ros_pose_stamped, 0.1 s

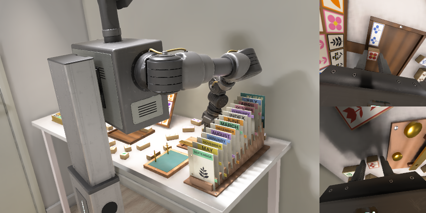R 502 41 823, -9 33 -94, -96 -30 -2, 42. L 317 382 864, 0 0 -100, -98 -19 0, 30. Base. Camera -401 -918 1452, 52 78 -33, 81 -58 -11
right_pose: {position: {x: 0.5015, y: 0.0410, z: 0.8227}, orientation: {x: -0.794, y: 0.583, z: 0.135, w: 0.110}}
right_gripper: {position: 0.0422}
left_pose: {position: {x: 0.3174, y: 0.3820, z: 0.8637}, orientation: {x: 0.771, y: -0.637, z: 0.001, w: 0.000}}
left_gripper: {position: 0.0300}
base: {forward: 0.0000, left: 0.0000, turn_left: 0.000}

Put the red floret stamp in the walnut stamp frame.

right_pose: {position: {x: 0.5014, y: 0.0410, z: 0.8228}, orientation: {x: -0.794, y: 0.583, z: 0.134, w: 0.111}}
left_pose: {position: {x: 0.3176, y: 0.3822, z: 0.8505}, orientation: {x: 0.768, y: -0.640, z: 0.001, w: 0.000}}
left_gripper: {position: 0.0220}
base: {forward: 0.0002, left: 0.0000, turn_left: 0.000}
